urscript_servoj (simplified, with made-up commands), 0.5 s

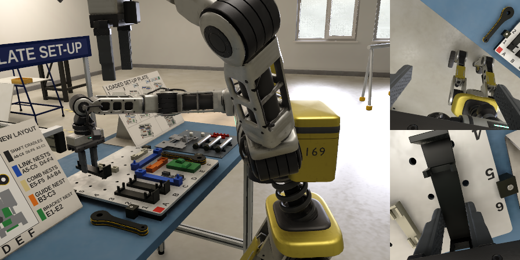R joints 82 22 -73 59 -104 98 67, 579 -171 939, 1 0 -100, 54 84 0, 29. L joints -14 147 52 80 -34 114 -143, 334 226 1313, 0 0 -100, 0 -100 0, 110. Torso joints 387. Base. Camera 150 864 1403, 7 -95 -31, -100 -6 -4
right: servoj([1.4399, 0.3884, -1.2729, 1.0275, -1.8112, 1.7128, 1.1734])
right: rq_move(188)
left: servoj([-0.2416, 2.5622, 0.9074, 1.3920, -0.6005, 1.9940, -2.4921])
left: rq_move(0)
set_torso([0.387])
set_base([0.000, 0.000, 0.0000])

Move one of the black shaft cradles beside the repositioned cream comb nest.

right: servoj([1.3894, 0.6556, -1.2125, 1.1952, -1.8040, 1.7446, 1.6968])
right: rq_move(208)
